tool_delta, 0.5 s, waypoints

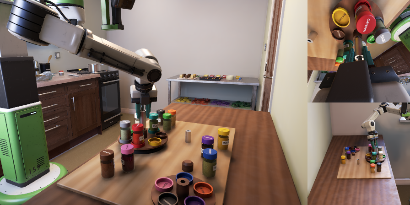R -45 242 790, -7 93 37, -98 0 -19, 27. Base. Camera 386, 0 24 97, 100 1 0

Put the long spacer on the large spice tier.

R504500509499499499515 B500500500
